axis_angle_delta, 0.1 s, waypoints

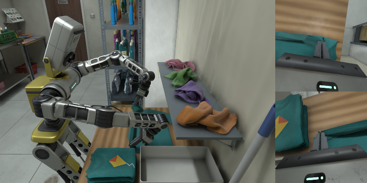R 453 -192 868, -71 0 -71, 0 100 0, 3. L 462 100 954, -38 6 -92, 15 99 0, 3. Base. Camera 497 -945 1559, -2 89 -45, 100 2 -1

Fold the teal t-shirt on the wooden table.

right position: -0.1 0.0 0.1; rotation: -0.19 -0.97 0.13 0.8; gripper: 0.3
left position: -3.3 -0.1 2.3; rotation: -0.09 -0.69 0.71 6.6; gripper: 0.0
base: 0.0 0.0 0.0
